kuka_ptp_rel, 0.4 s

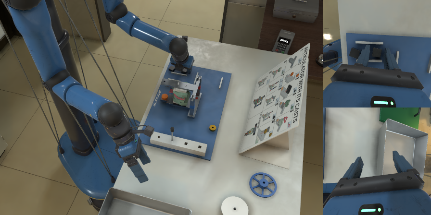R joints 21 -6 115 0 -75 132, 490 -374 162, 54 -20 -82, 32 -85 42, 86. L joints -12 -3 92 -23 -93 -80, 410 234 26, 1 39 -92, 100 -3 0, 41. Torso joints 834. Base. Camera 769 -832 1157, -26 56 -78, 92 39 -2

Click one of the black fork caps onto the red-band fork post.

L: PTP_REL {A1 0.01, A2 0.06, A3 -0.20, A4 -0.02, A5 0.07, A6 0.06}
L: GRIP(12.1)
